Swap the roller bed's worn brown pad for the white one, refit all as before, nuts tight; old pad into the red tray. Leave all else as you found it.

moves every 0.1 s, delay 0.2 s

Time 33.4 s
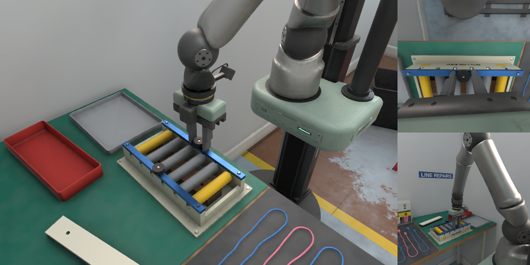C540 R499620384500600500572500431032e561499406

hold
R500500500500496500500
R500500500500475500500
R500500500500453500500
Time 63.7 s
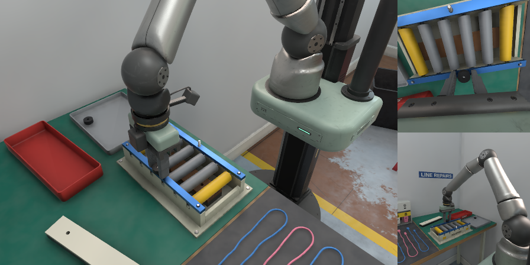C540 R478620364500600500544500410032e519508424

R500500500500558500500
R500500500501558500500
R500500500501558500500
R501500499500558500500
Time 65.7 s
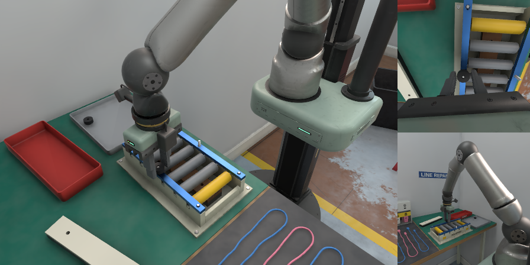C540 R478620364500600500578500563032e545510395

R500500500500558500500
R500500500500558500500
R500500500500558500500e515512482
R500500500500546500500
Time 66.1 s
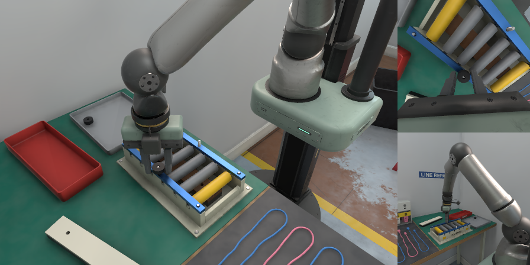C540 R478620364500600500595500467032e550513389

R500500500500523500500
R500500500500506500468
hold
hold
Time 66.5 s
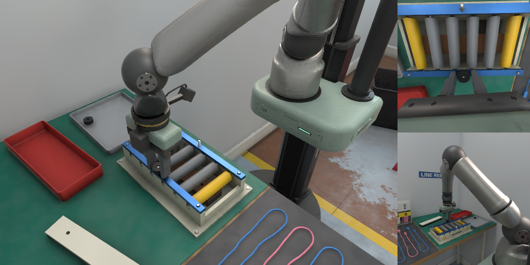C540 R478620364500600500572500431030e553516385

hold
R500500500500488500500
R500500500500465500500
R500500500500448500500
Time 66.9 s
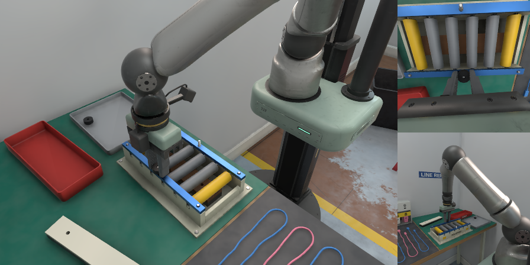C540 R478620364500600500574500433024e553516385

R500500500500443500500
R500500500500442500500
R501500500500442500500
R501500500500442500500
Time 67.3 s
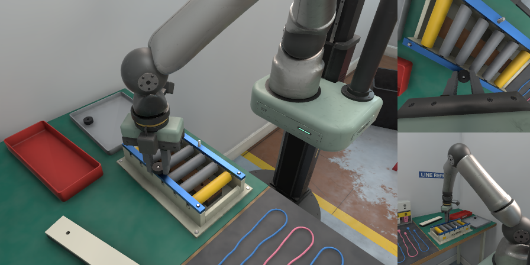C540 R478620364500600500600500504024e547511392

R501500500500442500500
R501500500500442500500
R501500500500441500500
R501500500500442500500
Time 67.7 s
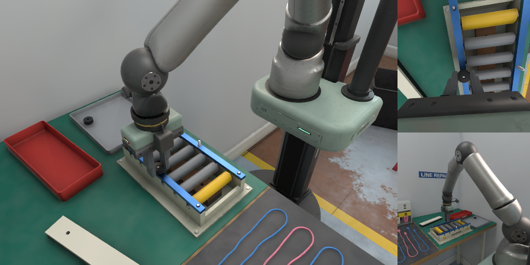C540 R477620364500600500559500581024e542508399

R501500500500442500500
R501500500500442500500
R501500500500442500500e490498511
R501500500500442499500
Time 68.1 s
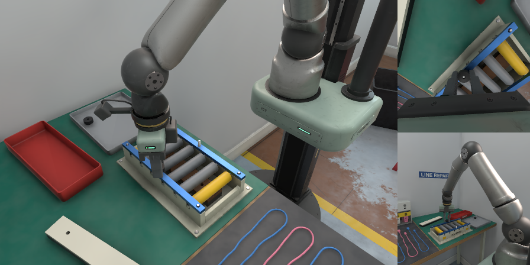C540 R477620363500600500474499596024e536506405

R501500500500442499500
R501500501500441499500
R501500501500442499500
R501500501500442499500
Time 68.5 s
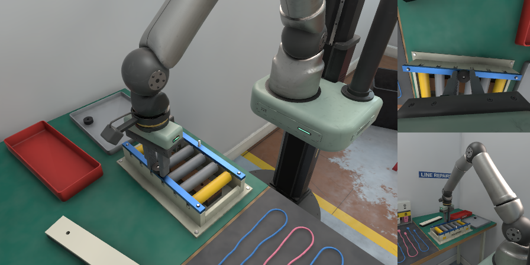C540 R477620363499600500408499540024e532506411

R501500501500442500500
R501500501500442500500
R500500501501442499500
R500500501501442500500e490502509
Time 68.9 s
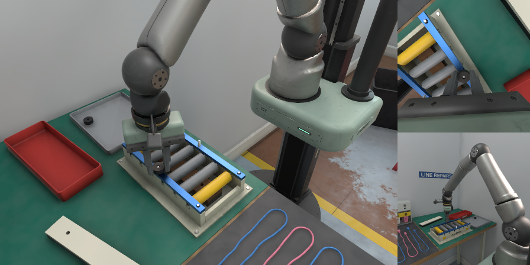C540 R478620363500600500412499453024e527506416

R500500500500442500500
R500500500500442500500
R500500500500442500500
R500500500500442500500
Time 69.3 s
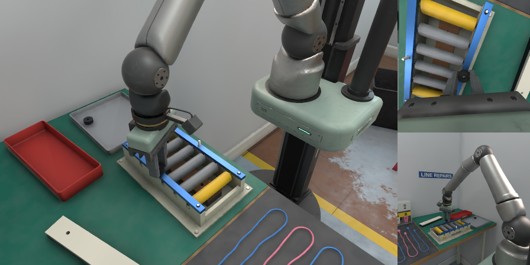C540 R478620363500600500482500402024e522507421

R500500500500442500500
R500500500500453500500
R500500500500477500500
R500500500500494500500
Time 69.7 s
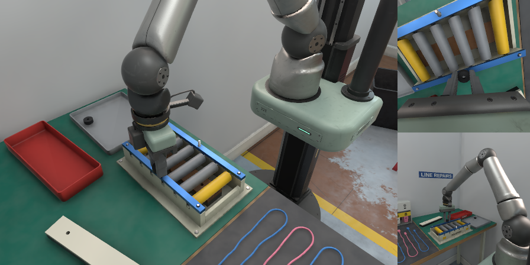C540 R478620364500600500564500423024e516509427

hold
hold
R500500500500500500510
R500500500500500500508
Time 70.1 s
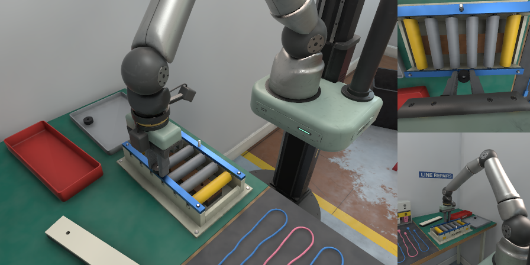C540 R478620364500600500573500431024e516509427

hold
hold
R500500500500512500500
R500501500500535500500
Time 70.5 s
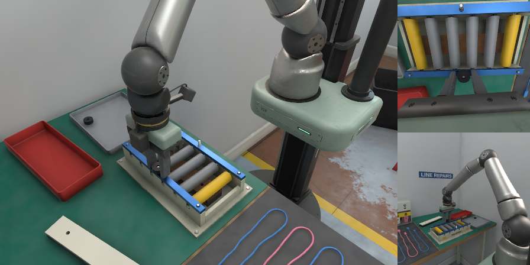C540 R478620364500600500573500431032e516509427

R501500500500552500500
R500500500500557500500
R500500500500558500500
R500500500500558500500
